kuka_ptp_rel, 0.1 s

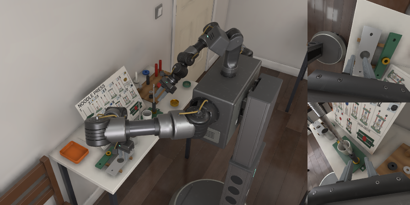R joints 82 49 -114 122 -18 -21 -97, 486 -140 108, 36 61 -71, 86 -51 -1, 34. L joints 96 45 -123 121 -63 -10 75, 416 310 71, 0 0 -100, 100 4 0, 24. Torso joints 744. Base. Camera -260 1092 1322, 40 -64 -66, -85 -53 -1

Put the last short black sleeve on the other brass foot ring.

R: PTP_REL {A1 1.13, A2 0.80, A3 -0.30, A4 -2.66, A5 -0.30, A6 2.63, A7 -0.23}
R: GRIP(42.2)
L: PTP_REL {A1 0.01, A2 0.05, A3 0.00, A4 0.03, A5 0.00, A6 -0.01, A7 -0.02}
